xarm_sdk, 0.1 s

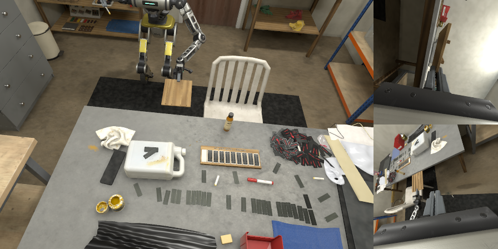R 461 -193 1133, 61 37 -70, 12 -91 -39, 1. L 625 293 734, 100 7 0, 0 0 100, 5. Base. Camera 1800 447 1848, -59 -4 -81, -12 99 4
right.set_servo_cartesian([460.7, -193.1, 1133.5, -150.8, -37.1, -11.4])
right.set_gripper_position(11)
left.set_servo_cartesian([625.3, 293.1, 734.5, 90.2, 0.1, 94.3])
left.set_gripper_position(42)
base.move(0.0, 0.0, 0.0)

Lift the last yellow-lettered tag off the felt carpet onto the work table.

right.set_servo_cartesian([461.4, -193.1, 1132.8, -150.8, -37.0, -11.4])
right.set_gripper_position(2)
left.set_servo_cartesian([625.8, 293.0, 734.7, 89.9, 0.1, 94.3])
left.set_gripper_position(1)
base.move(1.8, 0.0, 0.0)
